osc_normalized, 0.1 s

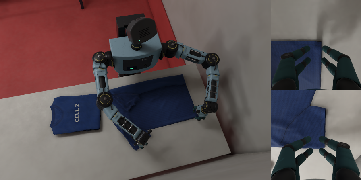R 586 -85 70, -4 -1 -100, 89 46 -4, 18, tips 18 -19 129, 19 16 128, -19 16 128, -19 -15 128. L 490 383 57, -6 0 -100, 100 1 -6, 29, tips 19 23 131, 19 -22 131, -19 -22 131, -19 22 131. Base. Camera 709 -208 1362, -36 13 -93, 23 97 5

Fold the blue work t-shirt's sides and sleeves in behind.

[0.026, -0.003, -0.032, 0.000, 0.000, 0.000, 0.45, 0.000, 0.000, 0.000, 0.000, 0.000, 0.000, 0.000, 0.000, 0.000, 0.000, 0.000, 0.000, 0.007, -0.001, -0.025, 0.000, 0.000, 0.000, 0.45, 0.000, 0.000, 0.000, 0.000, 0.000, 0.000, 0.000, 0.000, 0.000, 0.000, 0.000, 0.000, 0.000, 0.000, 0.000]
